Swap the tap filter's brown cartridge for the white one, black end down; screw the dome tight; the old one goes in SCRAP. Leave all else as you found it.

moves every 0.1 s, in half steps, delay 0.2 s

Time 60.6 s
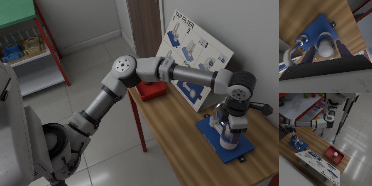C546 R555684366500600500504500400070e472631401

R501500502499382498500e500500500
R500498500500384500500e501506502
R497500499498384501500
R500502500497384499500
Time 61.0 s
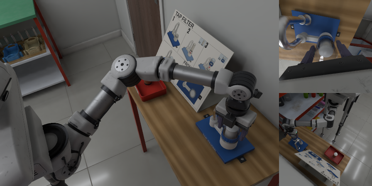C546 R555684366500600500577500436070e472630401

R500500500499386498500e501504502
R500498500500420500500
Re504514502
R500500500500494500500
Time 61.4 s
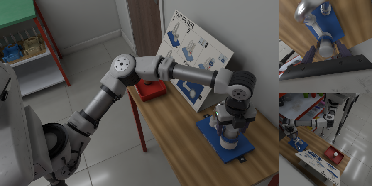C546 R555683366500600500599500513070e472630401

R500500500500500500500
R500500500500500500460
R500500500500500500460
R500500500500500500460
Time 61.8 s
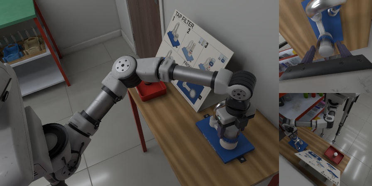C546 R555684366500600500596500529070e472632401

hold
hold
R500500500500500500460
R500500500500504500490
R500500500502538499490
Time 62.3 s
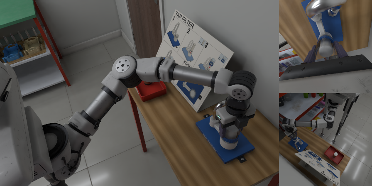C546 R555684366500600500596500529057e472632401

R500500500502582499490
R500500500503610501500
R500500500503616501500
R500500500503616501500
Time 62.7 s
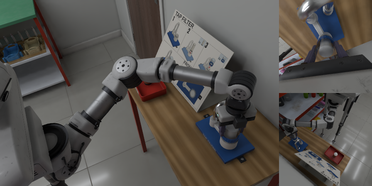C546 R555684366500600500600500501057e472633402

R500500500503616501500
R500500500502618499500
R498500501502618499500
R498500501502616499500
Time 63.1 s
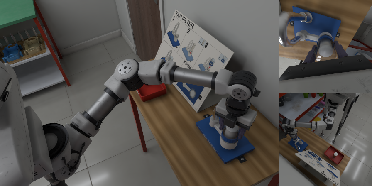C546 R555684366500600499569500427057e473637402

R498500501503616498500
R498500501503616498500
R498500501503618498500
R498500501503618498500
